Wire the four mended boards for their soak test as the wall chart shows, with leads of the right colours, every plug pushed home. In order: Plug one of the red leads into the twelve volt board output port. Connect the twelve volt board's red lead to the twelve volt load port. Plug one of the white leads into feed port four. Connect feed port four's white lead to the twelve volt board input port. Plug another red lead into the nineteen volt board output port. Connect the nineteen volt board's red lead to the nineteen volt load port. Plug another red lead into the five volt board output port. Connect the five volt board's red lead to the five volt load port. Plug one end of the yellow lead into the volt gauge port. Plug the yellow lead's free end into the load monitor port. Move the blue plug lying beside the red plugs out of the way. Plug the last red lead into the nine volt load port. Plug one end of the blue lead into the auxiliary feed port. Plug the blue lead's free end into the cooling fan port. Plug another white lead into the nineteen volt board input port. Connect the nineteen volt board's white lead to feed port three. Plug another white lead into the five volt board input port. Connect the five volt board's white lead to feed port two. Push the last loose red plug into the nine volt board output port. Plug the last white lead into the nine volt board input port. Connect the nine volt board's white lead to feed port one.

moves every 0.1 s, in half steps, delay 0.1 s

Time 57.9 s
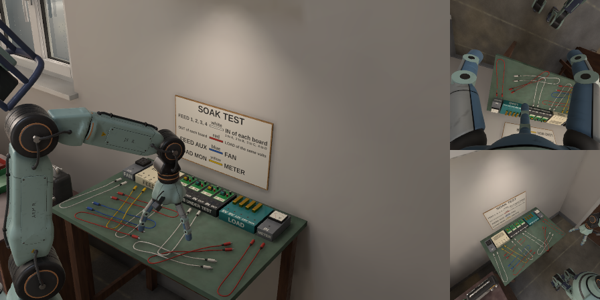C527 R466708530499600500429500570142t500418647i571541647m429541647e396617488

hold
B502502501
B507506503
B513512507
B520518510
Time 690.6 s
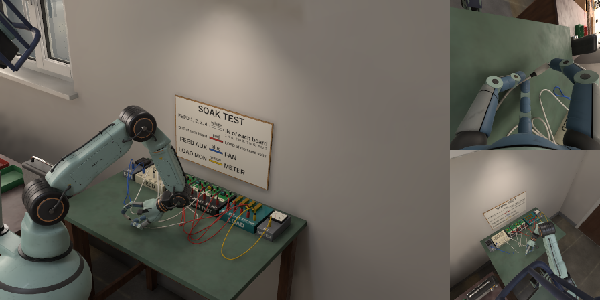C527 R418780632424562516488461591033t500492647i547527647m492506647e432663605

hold
hold
hold
hold
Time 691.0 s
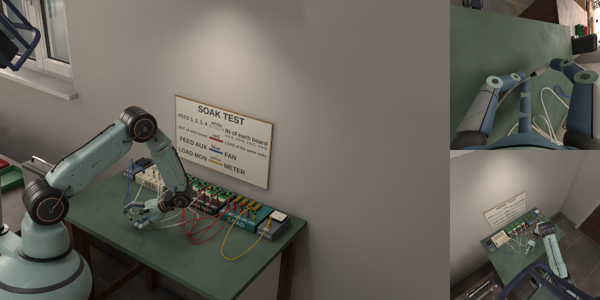C527 R419780632424562516488461591033t500492647i547527647m492506647e433663605

Ri487493500
Ri494497503
Ri494497503
Ri494496503
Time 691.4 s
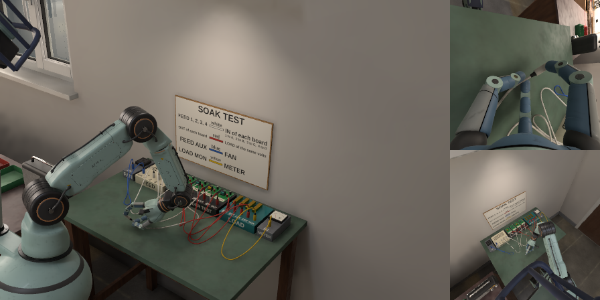C527 R419780632424562516488461591028t500492647i541524648m492506647e433663605

Ri492495502
Ri491495501
Ri490494500
Ri488493499
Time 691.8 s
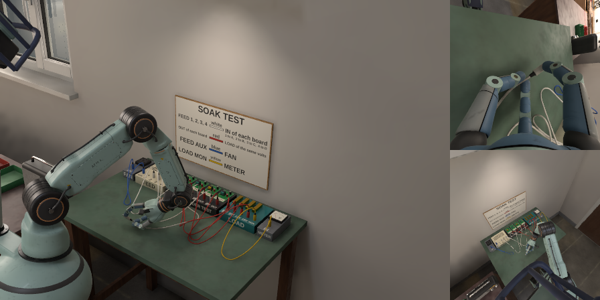C527 R419780632424562516488461591024t500492647i536521651m491505647e433663605

hold
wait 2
Rm504499499
hold
hold
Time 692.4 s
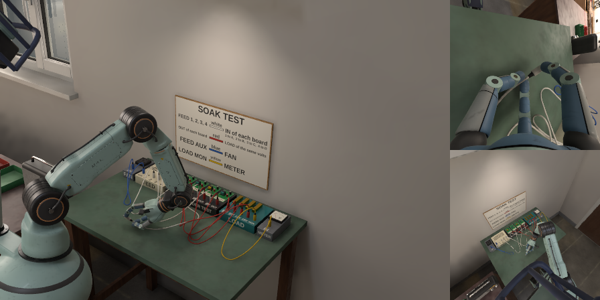C527 R419780632424562516488461591023t500491647i534520652m491504647e433663605

R500498500
R500496500
R500494500
hold
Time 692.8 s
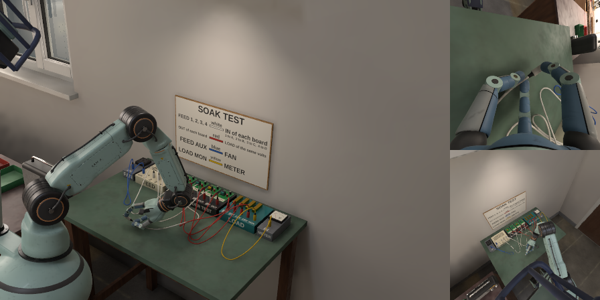C527 R419779632424562516488461591023t500491647i534520652m491504647e433663605

R500496500
R500494500
hold
R500496500
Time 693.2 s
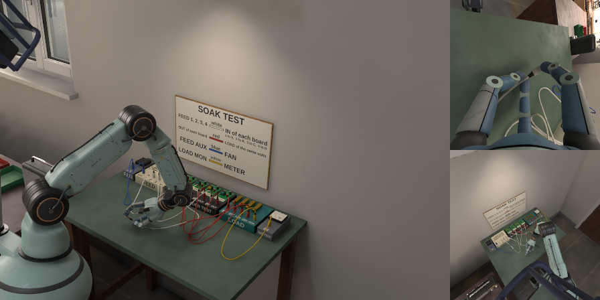C527 R419778632424562516488461591023t500491647i534520652m491504647e432662604

R500496500
R500494500
hold
R499486503494502501500
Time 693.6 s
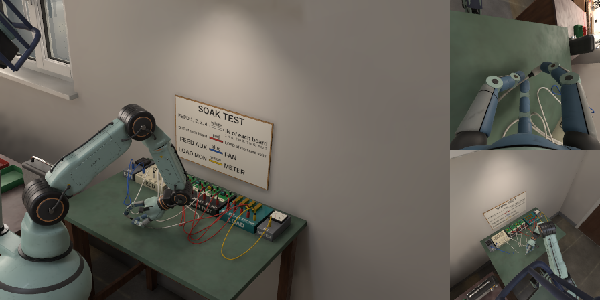C527 R419777632424562516488461591023t500491647i534520652m491504647e432661604

R495468509483506496500
R488444514472512490500
R486418517461518486500
R483402522460522482500
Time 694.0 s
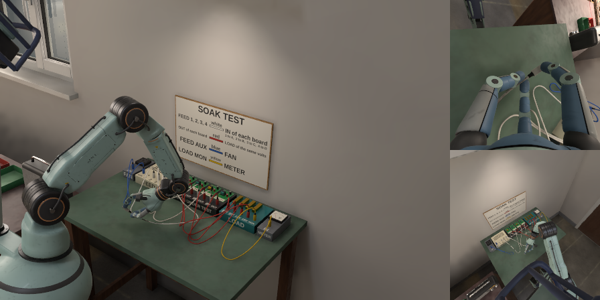C527 R417768634428568511493476597023t500491647i534520652m491504647e426654604

R484400529463524479500
R483406542466524476500
R482416560471524473500
R483430577476524475500
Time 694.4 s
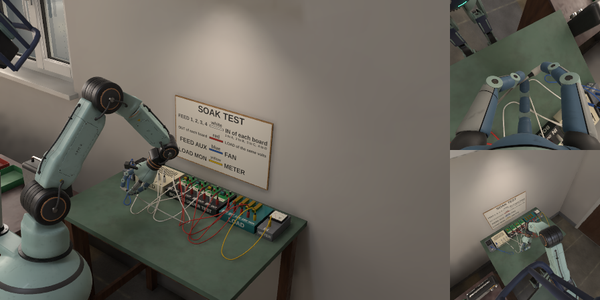C527 R414748642442582502509504600023t500491647i534519652m491504647e407636599

R485446587477526477500
R488460594479530476500
R488470599482536477500
R488476599484540478500
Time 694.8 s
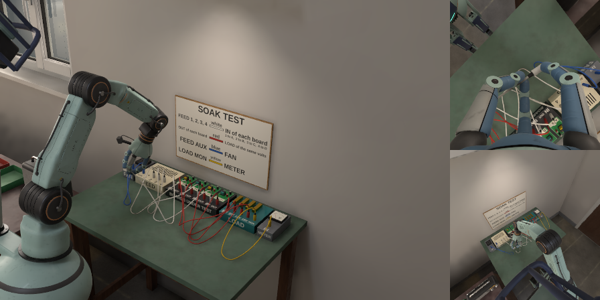C527 R412737661459591497531517594023t500491647i534519652m491504647e397633601

R489478601489542479500
R494484603491546478500
R500494602491552480500
R509506601494556481500
